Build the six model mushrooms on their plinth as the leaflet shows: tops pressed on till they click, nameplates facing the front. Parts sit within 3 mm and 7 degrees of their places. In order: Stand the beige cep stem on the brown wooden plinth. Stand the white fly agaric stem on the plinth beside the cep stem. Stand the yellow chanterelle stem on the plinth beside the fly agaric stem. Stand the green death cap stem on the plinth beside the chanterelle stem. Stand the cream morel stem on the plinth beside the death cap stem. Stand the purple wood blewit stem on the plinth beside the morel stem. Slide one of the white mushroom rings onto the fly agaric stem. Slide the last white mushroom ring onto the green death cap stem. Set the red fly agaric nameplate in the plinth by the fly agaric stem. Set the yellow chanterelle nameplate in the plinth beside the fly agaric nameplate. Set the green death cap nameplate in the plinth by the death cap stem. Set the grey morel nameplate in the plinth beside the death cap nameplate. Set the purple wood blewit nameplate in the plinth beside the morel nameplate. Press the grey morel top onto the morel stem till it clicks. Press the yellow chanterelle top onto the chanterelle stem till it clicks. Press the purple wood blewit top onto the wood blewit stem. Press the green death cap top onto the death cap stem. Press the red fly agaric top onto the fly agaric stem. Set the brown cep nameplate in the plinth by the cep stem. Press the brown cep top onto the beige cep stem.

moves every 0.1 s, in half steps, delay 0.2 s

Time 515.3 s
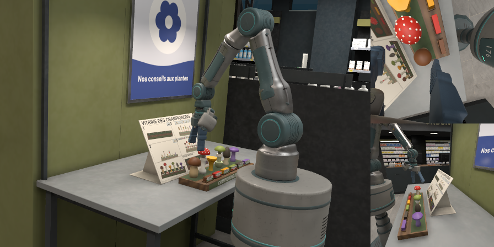C510 R523602670502600496536496407090e566465626

R530444536502538498500
R530452536504538498500
R530458533504536500500
R531462533502536500500
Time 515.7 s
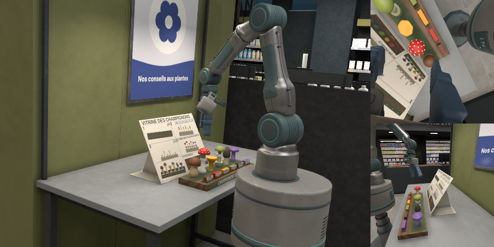C510 R530585679501600497507497400090e574461620

R531466534502538500500
R529468534504538499500
R530470534504536499500
R529472533502536499500
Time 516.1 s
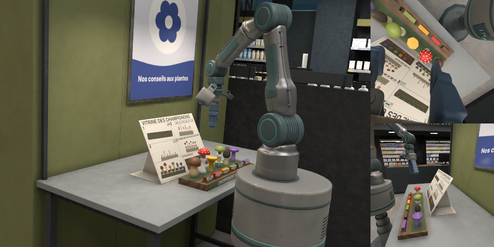C510 R536577687500600499479499402090e578461619

R526482531502534499500
R523496527503530501500
R518512518503522501500
R511522510502512499500
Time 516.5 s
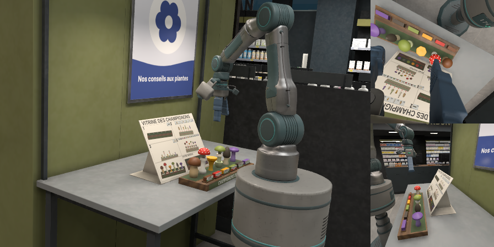C510 R541572693500600500456500410090e580461620

R507516503502506499500
hold
R502498496
hold
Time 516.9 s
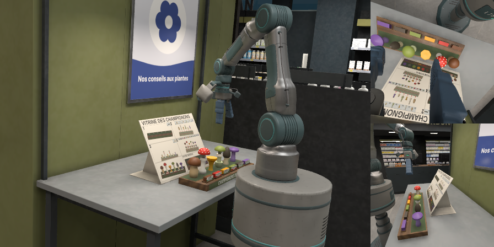C510 R544575698500600501444500417090e579461623

hold
hold
hold
hold
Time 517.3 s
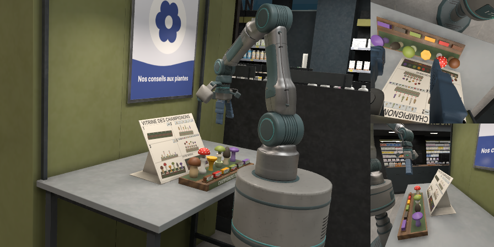C510 R545575698500600501444501417090e580461622

hold
hold
hold
hold
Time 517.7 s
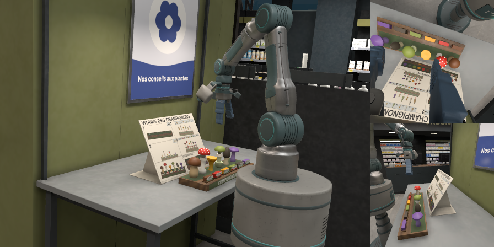C510 R545575698500600501444501417090e580461622

hold
hold
hold
hold
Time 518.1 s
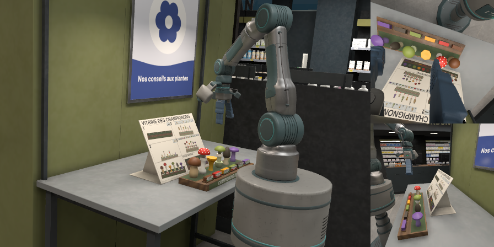C510 R545575698500600501444501417090e580461622

done
